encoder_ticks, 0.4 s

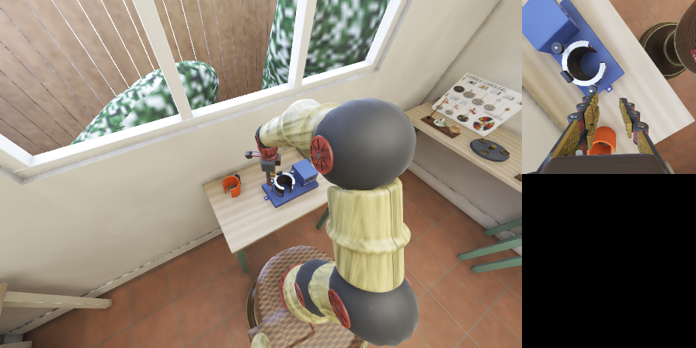R joints 5 -9 39 104 -8 43 120, 484 -63 227, 4 -9 -99, -87 49 -8, 36. Torso joints 259. Camera 44 163 922, 55 -23 -80, -38 -93 0
2103,1948,2496,3228,1962,2537,3413,36,259

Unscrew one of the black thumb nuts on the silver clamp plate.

2148,1957,2512,3227,2030,2530,3824,36,259
